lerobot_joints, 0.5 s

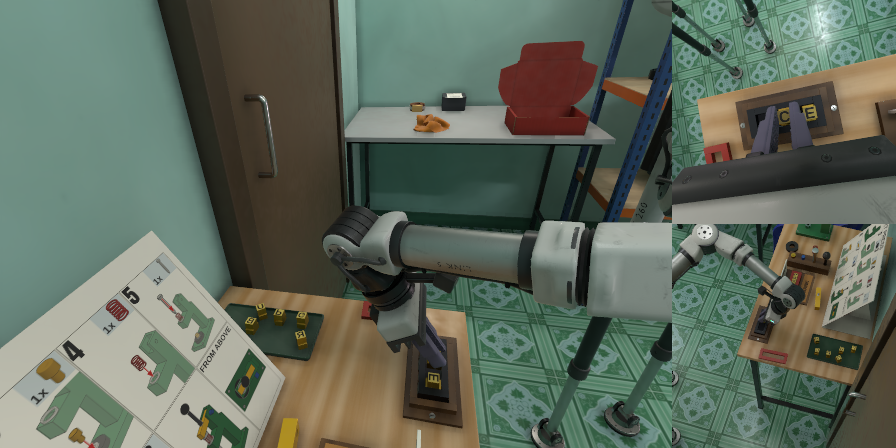R joints -45 102 101 95 66 107 156, 672 31 56, -47 21 -85, 42 91 0, 15. Torso joints 524. Base. Camera 863 359 491, -14 -85 -50, -98 20 -6
{"j1.pos": -44.7, "j2.pos": 102.0, "j3.pos": 100.8, "j4.pos": 95.2, "j5.pos": 66.0, "j6.pos": 106.9, "j7.pos": 155.8, "grip.pos": 13, "t1.pos": 524.0, "forward.pos": 0.0, "left.pos": 0.0, "turn_left.pos": 0.0}

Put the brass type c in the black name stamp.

{"j1.pos": -44.5, "j2.pos": 100.9, "j3.pos": 101.8, "j4.pos": 95.1, "j5.pos": 67.1, "j6.pos": 106.0, "j7.pos": 155.8, "grip.pos": 0, "t1.pos": 524.0, "forward.pos": -0.2, "left.pos": 0.2, "turn_left.pos": 0.0}
